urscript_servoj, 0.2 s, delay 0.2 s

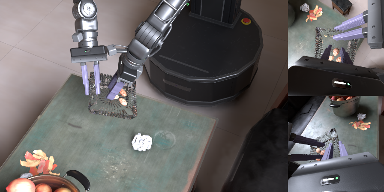R joints 15 63 17 79 8 3 -58, 751 -89 586, 61 39 -68, 52 -85 -3, 23. L joints -10 71 -3 59 10 32 115, 717 -37 579, 30 -42 -86, -88 -46 -9, 36. Torso joints 343. Camera 1344 482 1543, -53 -33 -78, -48 88 -5
servoj([0.2641, 1.0919, 0.2922, 1.3833, 0.1340, 0.0476, -1.0036]) # right
rq_move(201) # right
servoj([-0.1795, 1.2430, -0.0462, 1.0287, 0.1669, 0.5525, 2.0116]) # left
rq_move(171) # left
set_torso([0.343])

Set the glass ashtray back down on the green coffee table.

servoj([0.2873, 1.1027, 0.3173, 1.3748, 0.1302, 0.0595, -1.0094]) # right
rq_move(255) # right
servoj([-0.1830, 1.1706, -0.0483, 1.1038, 0.1693, 0.5499, 2.0089]) # left
